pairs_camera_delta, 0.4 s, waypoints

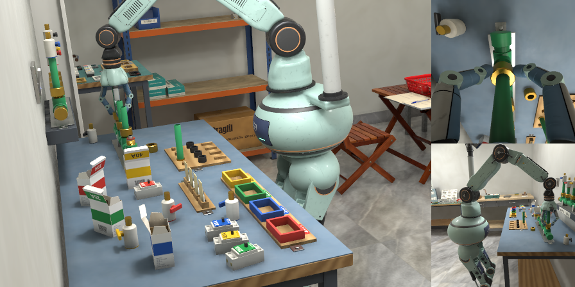R -329 -110 1937, 7 95 31, 95 3 -31, 34, tips 0 -25 146, 21 13 146, -22 14 146. Base. Camera 574, -8 -95 -30

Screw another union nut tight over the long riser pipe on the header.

position x=+0 y=-1 z=+0 rotation rx=+0.0 ry=+0.5 rz=+0.0 grip=+8 thumb thumb_x=+0 thumb_y=-4 thumb_z=+0 index index_x=+3 index_y=+2 index_z=+0 middle middle_x=-3 middle_y=+1 middle_z=+0 | base forward=+0 left=+0 turn_left=+0.0
